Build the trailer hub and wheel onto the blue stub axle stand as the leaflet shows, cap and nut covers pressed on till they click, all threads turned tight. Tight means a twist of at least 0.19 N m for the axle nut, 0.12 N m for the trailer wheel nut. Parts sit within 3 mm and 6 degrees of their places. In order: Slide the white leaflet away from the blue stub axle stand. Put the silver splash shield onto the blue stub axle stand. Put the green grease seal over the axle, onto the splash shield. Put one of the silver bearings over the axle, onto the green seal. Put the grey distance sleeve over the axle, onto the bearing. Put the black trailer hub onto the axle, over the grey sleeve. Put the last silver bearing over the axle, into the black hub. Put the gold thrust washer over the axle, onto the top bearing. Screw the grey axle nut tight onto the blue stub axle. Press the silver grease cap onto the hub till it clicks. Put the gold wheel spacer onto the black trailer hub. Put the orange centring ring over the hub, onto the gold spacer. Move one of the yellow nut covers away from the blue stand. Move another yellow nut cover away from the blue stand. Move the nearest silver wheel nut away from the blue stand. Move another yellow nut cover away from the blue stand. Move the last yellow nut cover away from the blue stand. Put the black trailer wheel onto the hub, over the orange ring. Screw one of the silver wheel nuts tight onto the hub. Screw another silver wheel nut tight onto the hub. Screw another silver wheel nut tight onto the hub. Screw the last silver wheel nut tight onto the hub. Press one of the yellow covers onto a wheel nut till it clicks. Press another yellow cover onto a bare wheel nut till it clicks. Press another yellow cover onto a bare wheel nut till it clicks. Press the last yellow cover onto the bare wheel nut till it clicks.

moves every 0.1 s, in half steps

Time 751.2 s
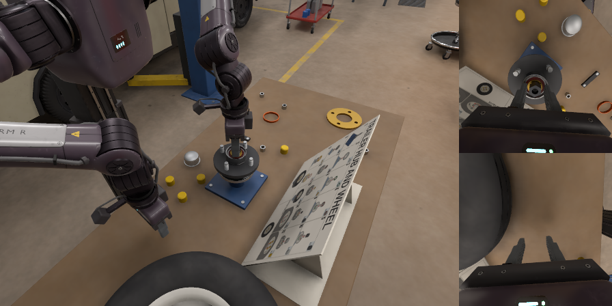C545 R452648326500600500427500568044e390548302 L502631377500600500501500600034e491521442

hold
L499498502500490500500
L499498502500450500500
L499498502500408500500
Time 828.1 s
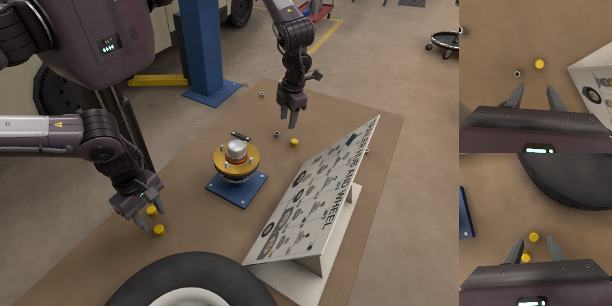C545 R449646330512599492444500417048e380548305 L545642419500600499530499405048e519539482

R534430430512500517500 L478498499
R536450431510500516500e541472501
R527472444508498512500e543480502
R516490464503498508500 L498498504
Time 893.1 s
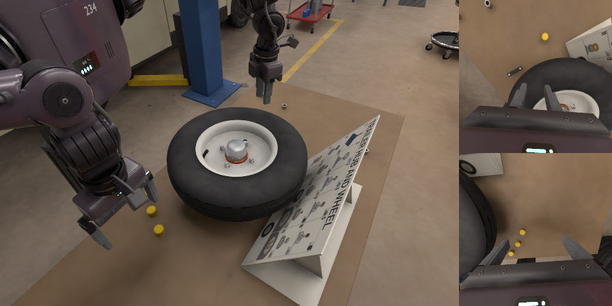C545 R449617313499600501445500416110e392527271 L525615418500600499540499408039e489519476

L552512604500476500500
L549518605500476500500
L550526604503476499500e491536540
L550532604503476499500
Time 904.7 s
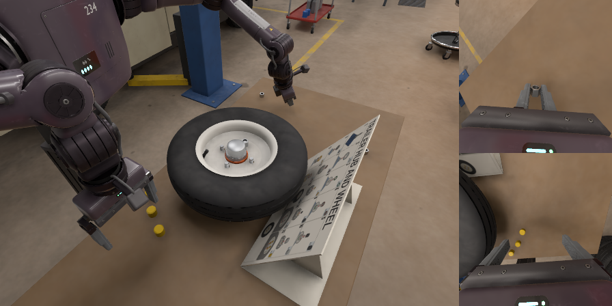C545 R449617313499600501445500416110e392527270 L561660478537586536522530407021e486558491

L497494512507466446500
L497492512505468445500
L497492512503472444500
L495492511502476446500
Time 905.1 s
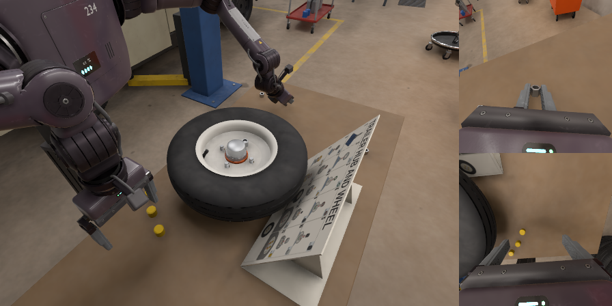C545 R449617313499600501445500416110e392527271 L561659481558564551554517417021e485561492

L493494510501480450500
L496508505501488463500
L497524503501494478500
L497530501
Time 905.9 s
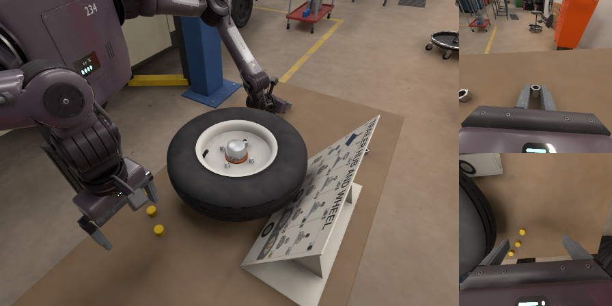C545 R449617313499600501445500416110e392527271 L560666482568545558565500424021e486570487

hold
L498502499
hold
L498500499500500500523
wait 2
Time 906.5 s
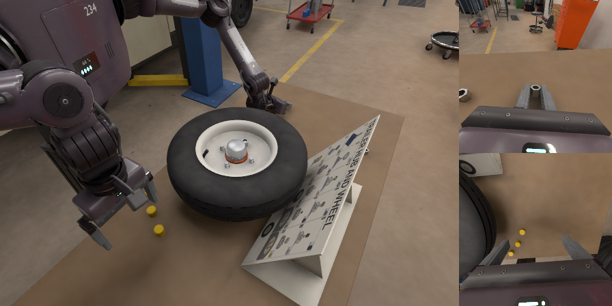C545 R449617313499600501445500416110e392527271 L560666482568545558565500424021e486570487

hold
hold
hold
L497490501
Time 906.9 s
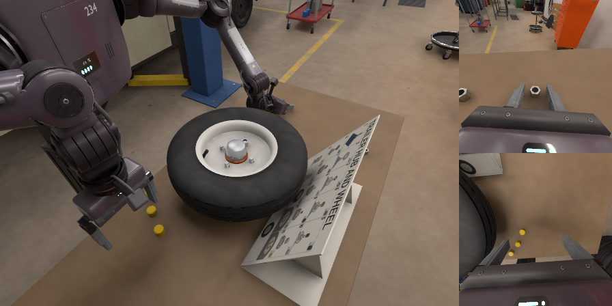C545 R449617313499600501445500416110e392527271 L560666482568545558565500424044e486570487

L497472501
L499458502494498504500
L499460502482496510500
L497474501468492516500
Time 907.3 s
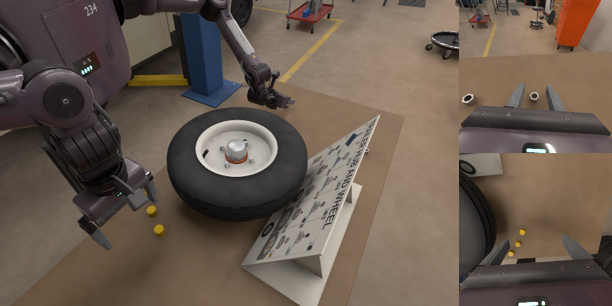C545 R449617313499600501445500416110e392527271 L560659482565551556566498425044e484565492

L498488499457486522500
L496498498450480528497e489482519
L496500498446478533500
L496498498447476535500
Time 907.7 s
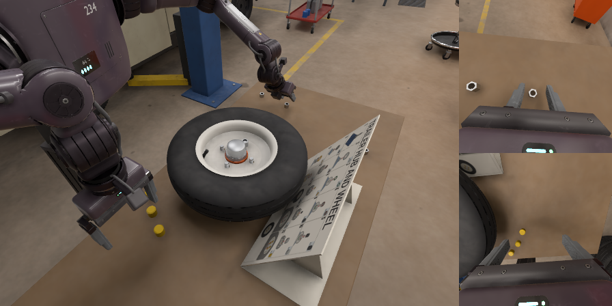C545 R449617313499600501445500416110e393527271 L560658482549576543575488435044e480561498

L495498498450476537500
L492496494454474539500
L492494494457474538500
L493492492463476534500
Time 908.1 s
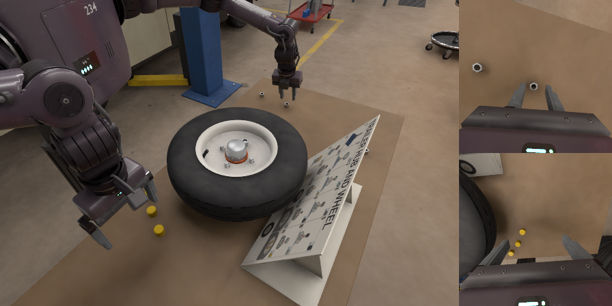C545 R449617313499600501445500416110e392527271 L559658481515598513591492458041e484561494

L494494495472482527500
L494494495484490517500
L495494498494496508500
L496496500499498502500
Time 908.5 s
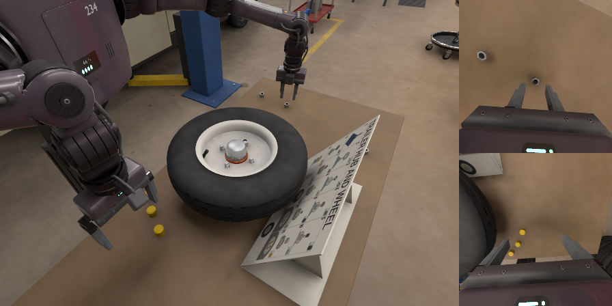C545 R449617313499600501445500416110e392527271 L559657481500600500595500468041e489562485

hold
hold
L498498499
hold
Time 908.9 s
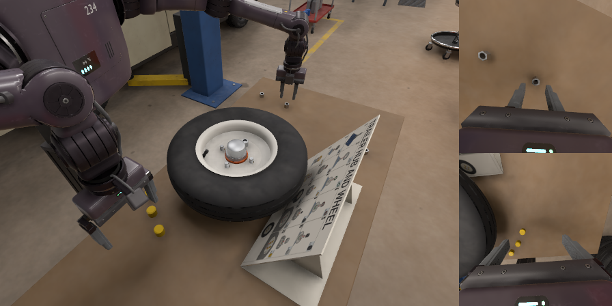C545 R449617313499600501445500416110e392527271 L559657481500600500595500468041e489562485

hold
L498498499
hold
hold
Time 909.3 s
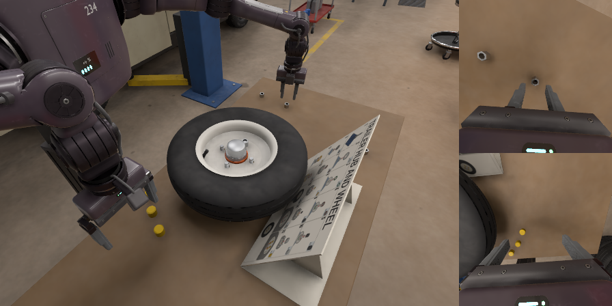C545 R449617313499600501445500416110e392527271 L559657481500600500595500468041e489563485

hold
hold
hold
L498498499
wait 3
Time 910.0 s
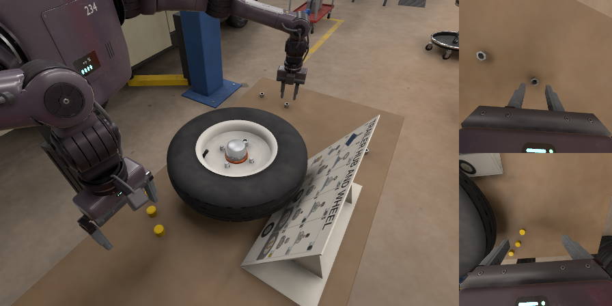C545 R449617313499600501445500416110e392527271 L559657481500600500595500468041e490563484

L494518499
L493536501
L496540500
L496532498
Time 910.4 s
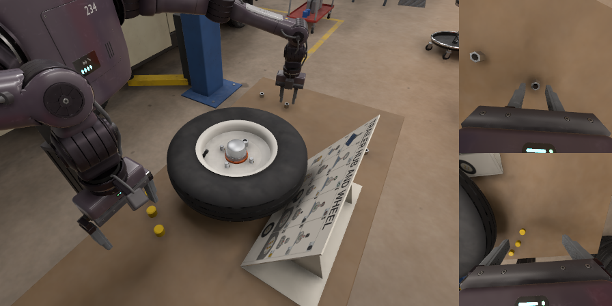C545 R449617313499600501445500416110e392527271 L559664481500600500595500468041e490566481

L496516500
hold
L496496500
L496496498500500500468
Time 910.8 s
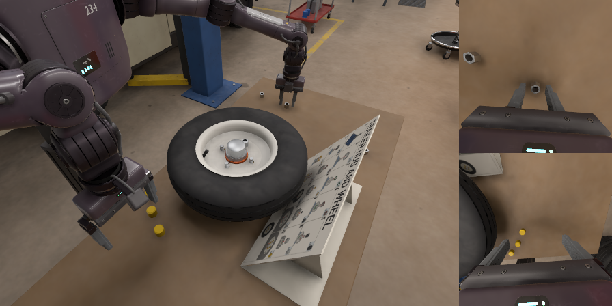C545 R449617313499600501445500416110e392527271 L559666481500600500595500468041e491567480

hold
hold
hold
hold
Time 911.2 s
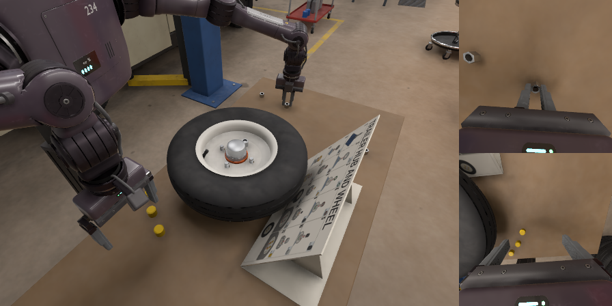C545 R449617313499600501445500416110e392527271 L559666481500600500595500468019e491567480

hold
hold
hold
L496472500
L495442498500498500500
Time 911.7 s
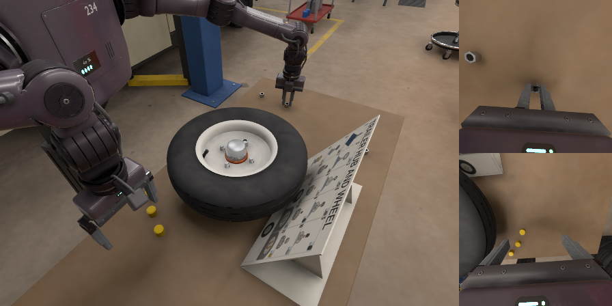C545 R449617313499600501445500416110e392527271 L559664481500600500595500468018e490566481

L488414488500488500500
L483396475500478500500e486448540
L473394457500474500500e486436535
L464402440500474500500e488436527
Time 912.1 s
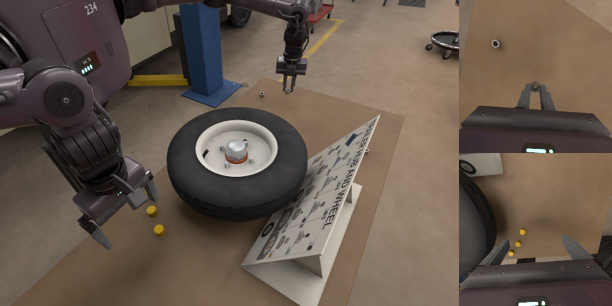C545 R449617313499600501445500416110e392527270 L556643476501600500598499481018e486555492

Re506500501 L455414425500474500500e491440516
L450424416499472502500e496444505
L446436410499472502500e501444494
L443444406499474502500e505440485
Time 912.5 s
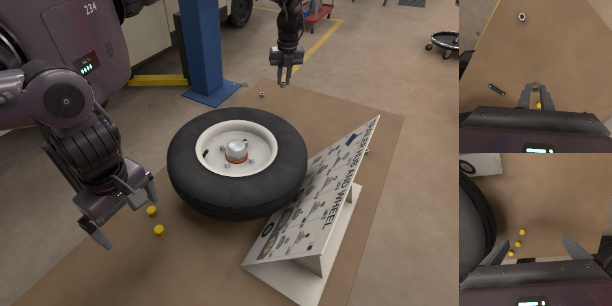C545 R449617313499600501445500416110e392528270 L546627458501600500600499502018e484542495

L443450402499474502500e509442475
L442454399499472502500e514444465
L442462399499472502500e516454459
L441466397500474500500e518454451
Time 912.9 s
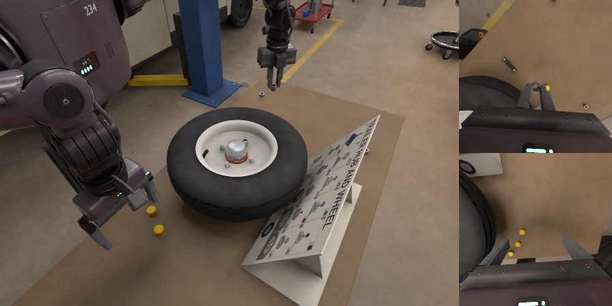C545 R449617313499600501445500416110e392528270 L534617436500600500597500522018e486530490

L439470396500474500500e518456445
L439472396499474502500e519462438
L440478399499472502500e519468434
L440482399500472500500e520478430
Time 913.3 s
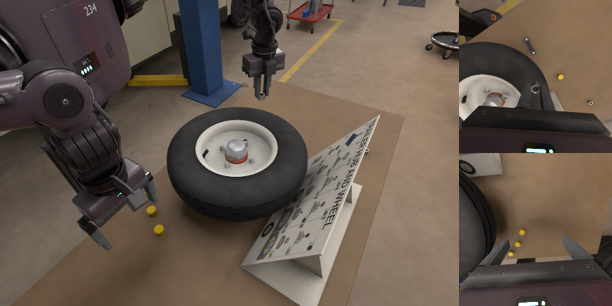C545 R449617313499600501445500416110e392528270 L521612413500600501591500541018e489521477

L439484396498474499500e516474421
L439488396497474501500e513474414
L439494396499472502500e513488412
L439498396500472500500e513502407
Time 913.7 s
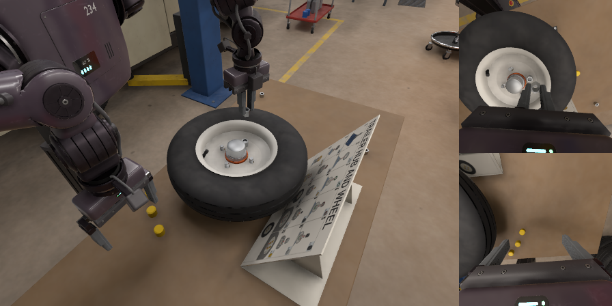C545 R449617313499600501445500416110e392527270 L508609390500600501581500559018e492517459

L440506399498474499500e509508407
L444514405498476499500
L455524425498478499500
L468536448497482501500
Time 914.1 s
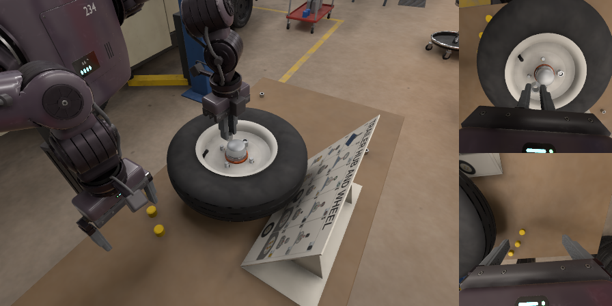C545 R449617312499600501445500416110e393527270 L497613369501600501568499573018e494520440

L484550477497490501500
L495560498
L500554504
L500542504
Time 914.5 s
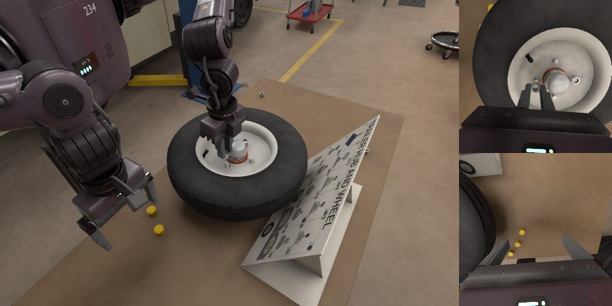C545 R449617313499600501445500416110e393527270 L495625366500600500565500576018e496527435

L498522504
L497506501
hold
hold
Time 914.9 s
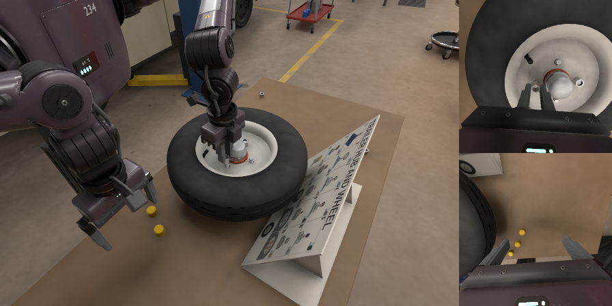C545 R449617312499600501445500416110e392527270 L495628366500600500565500576018e496529434

hold
hold
L500498504
L501498507
hold
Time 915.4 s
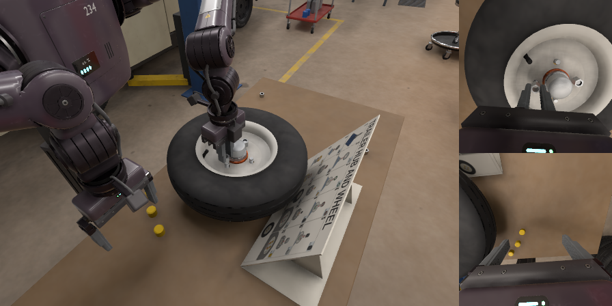C545 R449617312499600501445500416110e393527270 L495628366500600500565500576018e496529435

hold
hold
L499504502
L498508499
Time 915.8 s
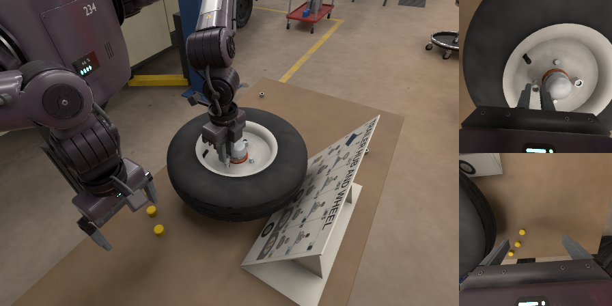C545 R449617313499600501445500416110e393527270 L495628366500600500565500576018e496529435

L498512499
L499514502
L498514504
L498510504
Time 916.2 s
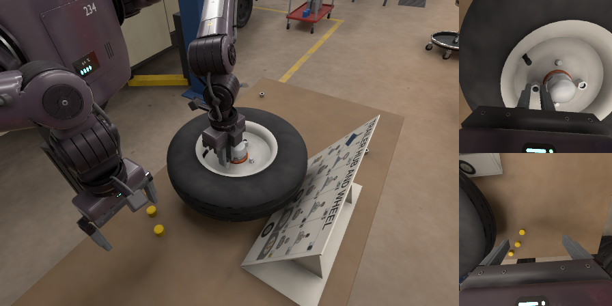C545 R449617313499600501445500416110e393527270 L495631366500600500565500576018e497531434

hold
L499502502
hold
hold
L499502502500548500500
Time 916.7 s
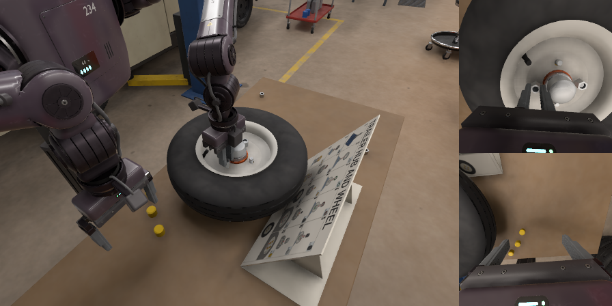C545 R449617313499600501445500416110e393527270 L495631366500600500565500576018e497531434

L499502502500596500500
L499502502500612500500e489470486
L499502502500614500500
L499502502500616500500
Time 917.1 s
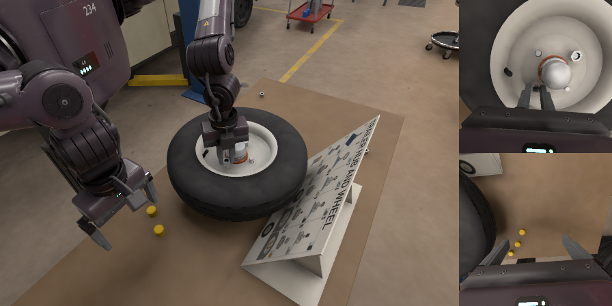C545 R449617313499600501445500416110e393527270 L495631366500600500600500509018e494526432

L499502502500616500500e484470482
L499502502500614500500
L499502502498614499500
L499502502498616499500e479468478
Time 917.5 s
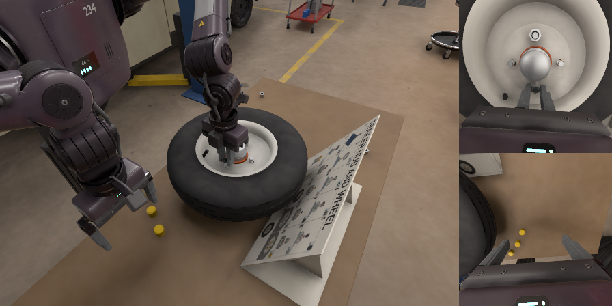C545 R449617313499600501445500416110e393528270 L495631366500600500571500430018e491519429

L499502502500616500500e486480483
L499502502501614498500e495496491
L499502502498614499500e499500497
L499500502498616499500e501502498
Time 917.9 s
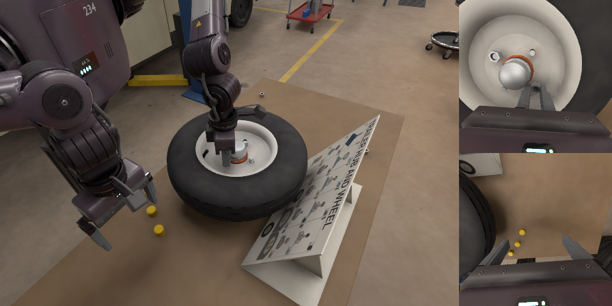C545 R449617313499600501445500416110e393527270 L495632366500600500503500400018e489516427

L499500502500614500500e503506499
L499500502500614500500e499502497
L499500502500614500500e499500497
L499500502500614500500e503504499
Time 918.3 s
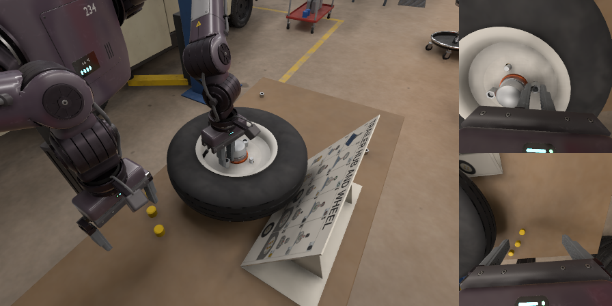C545 R449617313499600501445500416110e393527270 L495632366500600500419500441018e489516427

L499500502500614500500e501502498
L499500502500614500500e499500497
L499500502500614500500e501504498
L499500502500614500500e501502498
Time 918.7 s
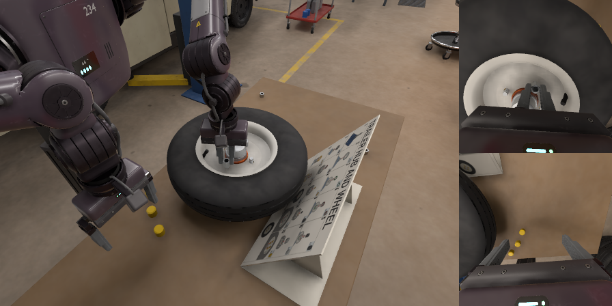C545 R449617313499600501445500416110e393527270 L495632366500600500403500524018e489516427

L499500502499614502500e500500496
L498500504500612500500e500502496
L498500504500612500500
L498500504500614500500
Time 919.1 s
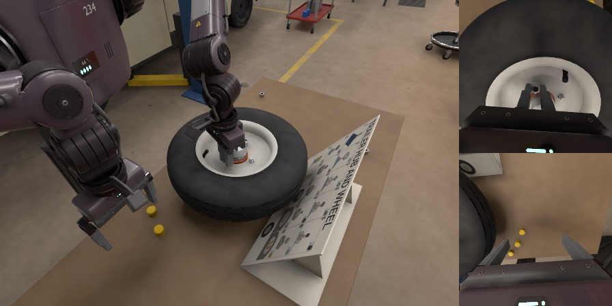C545 R449617313499600501445500416110e393527270 L495632366500600500454500589018e488515426

L498500504500606500510
L498500504500566500505
L498500504500524500500
hold
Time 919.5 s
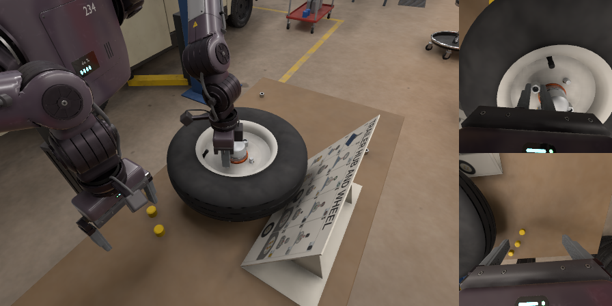C545 R449617312499600501445500416110e393527270 L495632366500600500504500600018e485511423

hold
L499498502
L499498502500492500500
L499492502500464500500
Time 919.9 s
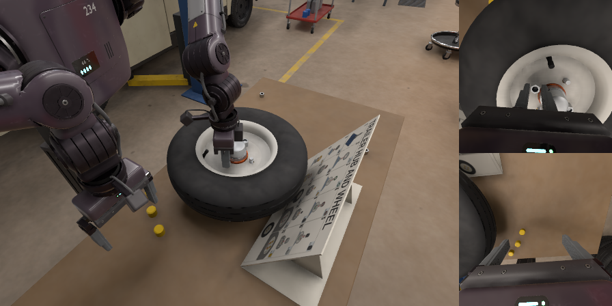C545 R449617313499600501445500416110e393527270 L495632366500600500502500600023e485511423

L499486502500430500500
L498490499500404500500
L496496498500390500500
L496498500500384500500
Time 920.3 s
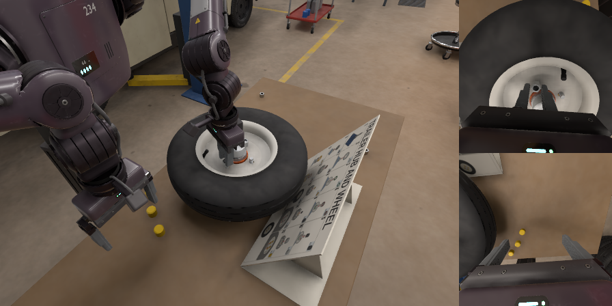C545 R449617313499600501445500416110e393527270 L495630366499600500440500580023e489516427

L497498501500382500500
L499500502501382498500
L498500504501382498500
L498500504500384500500
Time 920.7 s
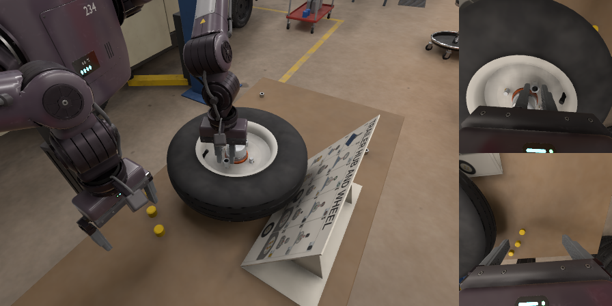C545 R449617313499600501445500416110e393527270 L495630366500600500400500502023e494524431

L499498502498384499500e511528509
L499498502500384500500
L497498503500382500500
L497500503500382500500
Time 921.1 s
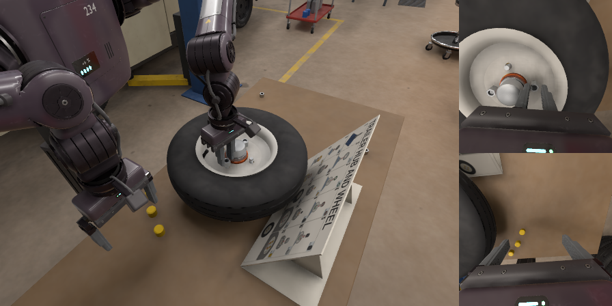C545 R449617313499600501445500416110e392527270 L495630366500600500435500424023e496530434

L499500502500382500500e505522502
L499500502501382498500e501504498
L497498503501382498500e500504496
L497498503500384500500e501504498
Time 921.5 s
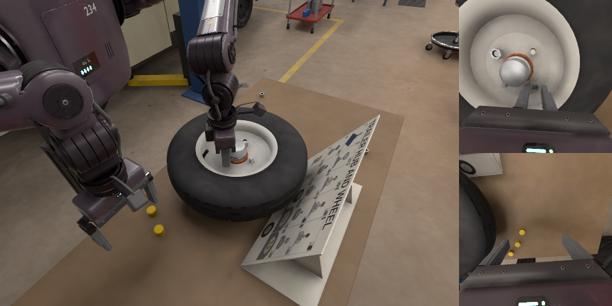C545 R449617313499600501445500416110e392528270 L495630366500600500519500402023e497533434

L499500502500384500500e499496497
L499500502500382500500e500502496
L498498504500382500500e500500500
L498498504500382500500e501506498
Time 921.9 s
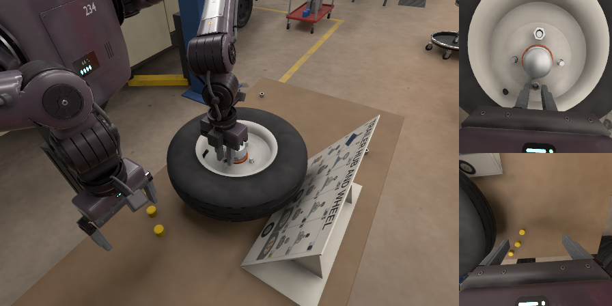C545 R449617313499600501445500416110e393527270 L495630366500600500588500453023e497533434

L498498504500382500500e499498497
L500500504500382500500e500500500
L502500505500392500500e500498500
L499504506500432500500
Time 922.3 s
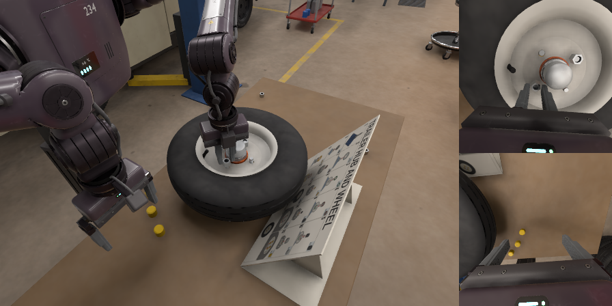C545 R449617313499600501445500416110e393527270 L495630366500600500593500537023e497533435

L498508504500476500486
hold
hold
hold
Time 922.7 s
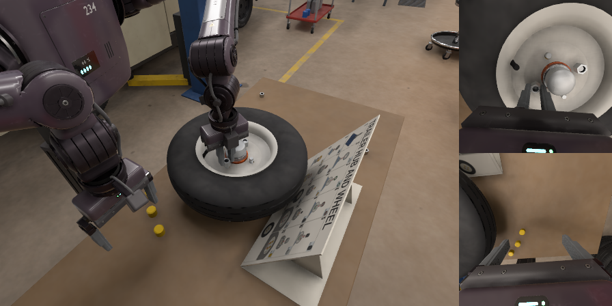C545 R449617313499600501445500416110e393527270 L495631366500600501588500547019e497534434

hold
hold
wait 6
L497498501498548499500e494482493
L497498501498596499500
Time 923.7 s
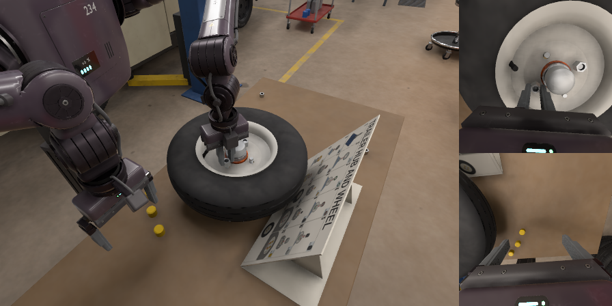C545 R449617313499600501445500416110e393527270 L495631366500600500594500534018e497532434

L497498501500614500500
L497498501500614500500e489470486
L497498501500616500500
L497498501500616500500e485466484
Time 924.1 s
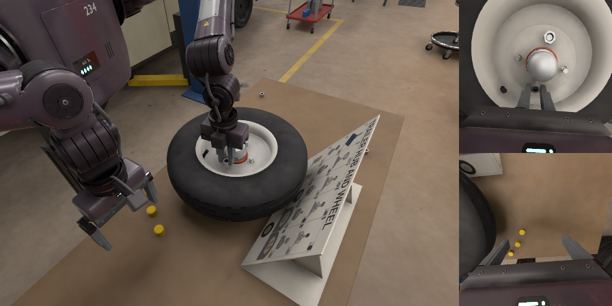C545 R449617313499600501445500416110e392527270 L495632366500600500586500450018e494525431

L497498501498614499500
L497498501500614500500e481466483
L497498501500616500500
L497498501500616500500
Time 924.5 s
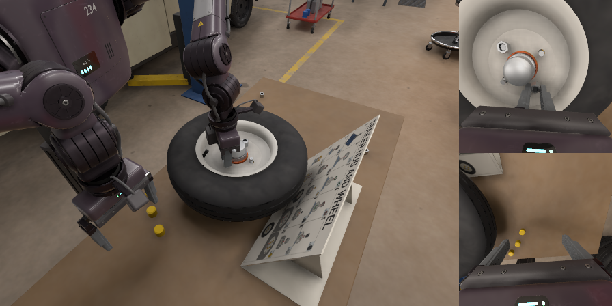C545 R449617313499600501445500416110e392528270 L495632366500600500517500401018e490518428

L497498503500614500500e492488490
L497498503499614502500e501502498
L497498503499614502500e501504498
L497498503500614500500e499502497
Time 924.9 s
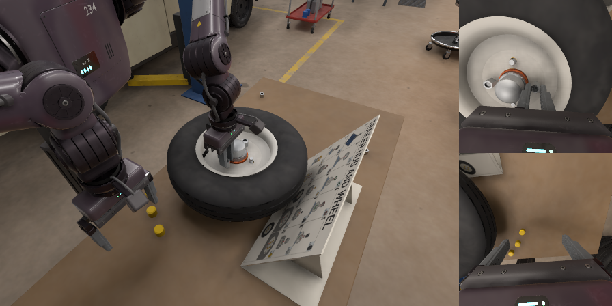C545 R449617313499600501445500416110e392527270 L495632366500600500435500424018e489516427

L497498503500614500500e501504498
L497498503500614500500e503504499
L497498503500616500500e500502496
L497498503499616502500e500502496
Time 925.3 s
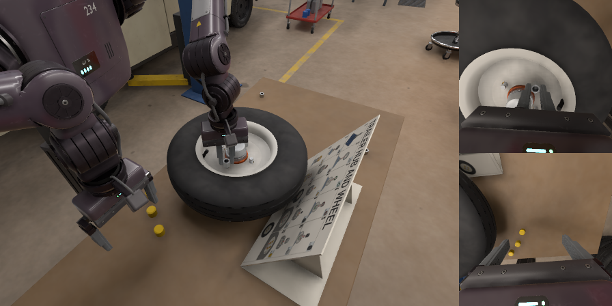C545 R449617313499600501445500416110e392527270 L495632366500600500400500500018e489516427

L497498503499614502500e501504498
L497498503500614500500e500504496
L497498503500614500500e500502496
L497498503500616500500e502504496
